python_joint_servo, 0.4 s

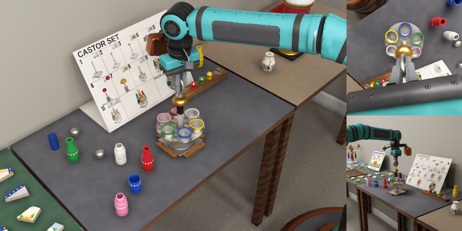R joints -38 3 94 0 83 34, 553 387 232, 0 0 -100, -8 100 0, 8. Camera -358 830 1009, 68 -31 -66, -43 -90 -2
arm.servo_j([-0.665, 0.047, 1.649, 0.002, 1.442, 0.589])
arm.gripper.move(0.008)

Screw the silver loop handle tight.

arm.servo_j([-0.666, 0.045, 1.652, 0.000, 1.441, 1.584])
arm.gripper.move(0.000)
